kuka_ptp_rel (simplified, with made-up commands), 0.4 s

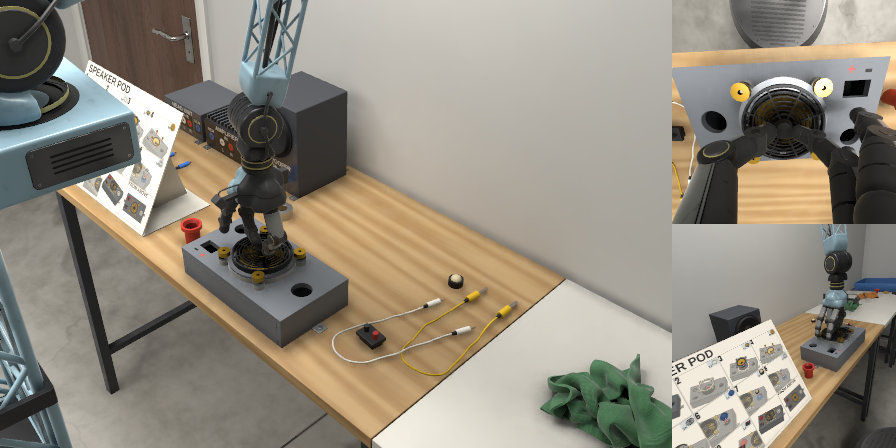R joints 2 63 6 132 15 -15 -104, 453 35 123, 0 2 -100, 0 100 2, 18, tips 0 -22 175, 30 95 177, 0 20 178, -30 95 176. Torso joints 884. Base. Camera -168 -977 996, 51 64 -58, 78 -62 0

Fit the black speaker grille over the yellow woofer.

PTP_REL {A1 -0.12, A2 1.97, A3 -0.05, A4 -1.34, A5 -0.33, A6 -0.57, A7 0.28}
GRIP(1.7)
SET_thumb({thumb_x 0.0, thumb_y 23.3, thumb_z -16.2})
SET_index({index_x 0.0, index_y -0.6, index_z 0.1})
SET_middle({middle_x 0.0, middle_y -32.1, middle_z -30.4})
SET_ring({ring_x 0.0, ring_y -0.7, ring_z 0.6})
